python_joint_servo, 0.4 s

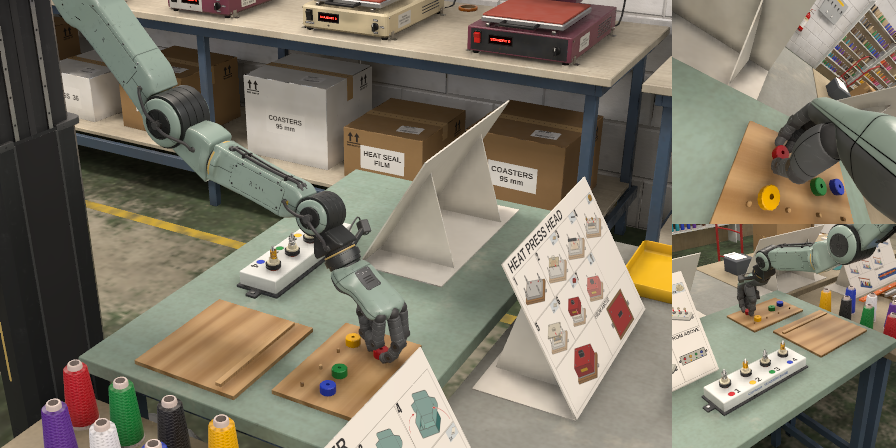R joints -1 36 39 -10 -40 17, 798 8 28, 0 0 -100, 98 -18 0, 19, tips 20 37 148, 31 75 150, 8 75 150, -13 49 76. Torso joints 836. Base. Camera 1587 -1248 988, -52 74 -43, 82 57 -2
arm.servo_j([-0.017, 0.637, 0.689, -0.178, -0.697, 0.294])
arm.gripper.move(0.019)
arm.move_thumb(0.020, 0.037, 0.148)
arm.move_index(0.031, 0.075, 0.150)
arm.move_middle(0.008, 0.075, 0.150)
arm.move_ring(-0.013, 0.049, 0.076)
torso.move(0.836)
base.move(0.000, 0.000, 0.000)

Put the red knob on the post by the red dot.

arm.servo_j([-0.020, 0.585, 0.845, -0.147, -0.796, 0.249])
arm.gripper.move(0.005)
arm.move_thumb(0.021, 0.047, 0.146)
arm.move_index(0.030, 0.069, 0.148)
arm.move_middle(0.007, 0.071, 0.149)
arm.move_ring(-0.013, 0.049, 0.072)
